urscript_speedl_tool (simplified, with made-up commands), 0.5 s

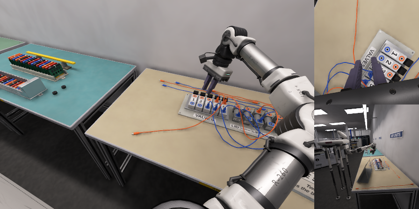R 226 388 512, -21 97 -8, -38 -1 93, 21. Base. Camera 592, 0 69 73, 100 0 0

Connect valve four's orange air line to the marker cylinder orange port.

speedl(in_tool([0.250, -0.026, 0.073, -0.07, 1.07, 0.10]), a=5)
rq_move(206)
set_base([0.000, 0.000, 0.000])
